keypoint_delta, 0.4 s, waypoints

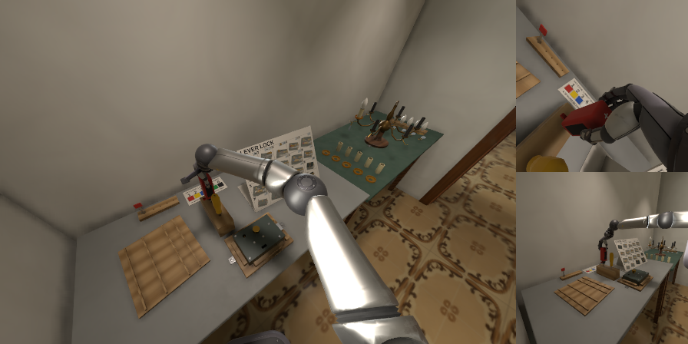R -211 481 470, 1 100 1, -60 0 80, 57, tips 13 4 104, 18 74 105, 4 74 106, -10 74 102. Base. Camera 1511, 0 68 73, 100 0 0

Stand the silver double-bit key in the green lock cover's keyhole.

R502458497497500502503500494t500501500i500500500m500500500r500500500 B500500500
